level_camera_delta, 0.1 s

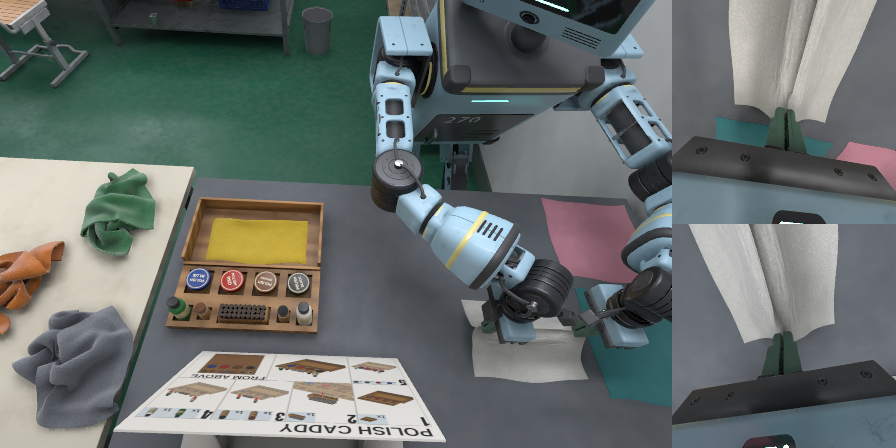R 356 703 206, 0 100 -1, -4 -1 -100, 2. L 556 703 201, 0 100 0, 3 0 100, 2. Base. Camera 770, 4 84 54, 100 -4 0

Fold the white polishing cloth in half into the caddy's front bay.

R499473500501500501498 L500474500500500499498 B500500500
